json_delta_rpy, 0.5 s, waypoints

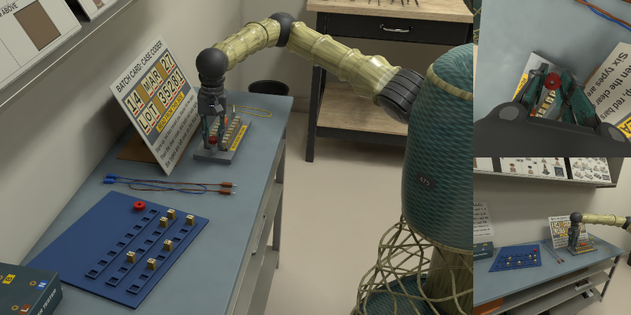R 554 -486 78, 0 0 -100, 83 -56 0, 25. Base. Camera 1295 830 939, -45 -72 -52, -85 53 1

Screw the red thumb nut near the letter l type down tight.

{"arm": {"position": {"x": -0.3, "y": 0.9, "z": -0.7}, "rotation": {"roll": -0.4, "pitch": -0.2, "yaw": -57.3}, "grip": 0.17}, "base": {"forward": -0.1, "left": 0.0, "turn_left": 0.0}}
